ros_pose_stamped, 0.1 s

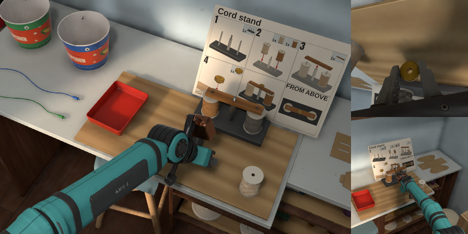R 604 11 50, 57 -15 -81, -25 91 -34, 29. Camera 73 -390 1123, 42 43 -80, 72 -70 1
pose: {position: {x: 0.6040, y: 0.0112, z: 0.0496}, orientation: {x: -0.172, y: 0.935, z: -0.133, w: 0.281}}
gripper: {position: 0.0287}

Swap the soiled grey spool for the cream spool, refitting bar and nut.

pose: {position: {x: 0.6014, y: 0.0160, z: 0.0529}, orientation: {x: -0.242, y: 0.927, z: -0.173, w: 0.228}}
gripper: {position: 0.0000}
